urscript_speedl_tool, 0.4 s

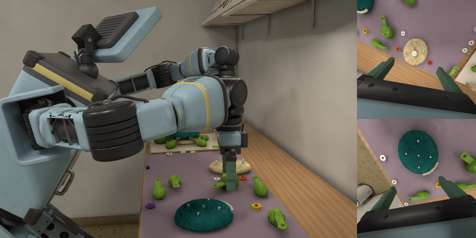R 115 302 772, 1 100 -1, 6 1 100, 110. L 166 221 1194, -5 98 -18, -24 16 96, 110. Base. Camera 440, -1 19 98, 100 3 0

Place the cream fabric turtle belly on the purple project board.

speedl(in_tool([0.000, 0.000, 0.000, 0.00, 0.00, 0.00]), a=5) # right
rq_move(0) # right
speedl(in_tool([-0.004, -0.056, 0.016, -0.27, -0.12, 0.18]), a=5) # left
rq_move(0) # left
set_base([0.000, 0.000, 0.000])
